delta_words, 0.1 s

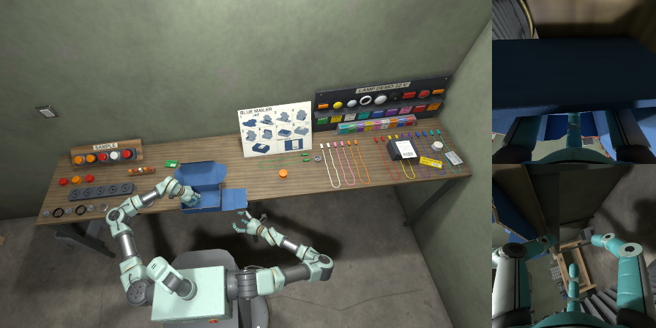R -187 1448 577, -77 33 54, -14 75 -65, 61, tips 0 -39 147, 34 19 147, -33 19 147. L -426 1374 676, 32 94 9, -53 10 84, 0, tips 0 4 142, 4 -6 143, -7 -4 146. Base. Camera 2238, -9 83 55, 99 10 0

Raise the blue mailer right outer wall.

R left 1 away 18 tipaway 0 open 1t500500500i500500500m500500500 L right 1 down 17 near 4 tipnear 1t500494498i490510493m515509490 B500500500
